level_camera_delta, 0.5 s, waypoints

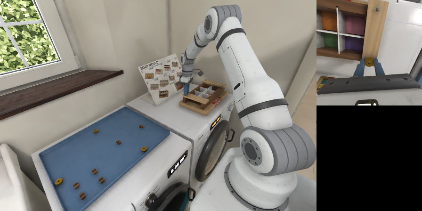R 157 465 862, 0 100 -1, -49 -1 -87, 27. Base. Camera 1424, -4 54 84, 100 7 0

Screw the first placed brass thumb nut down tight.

R500499499499498499515 B500500500
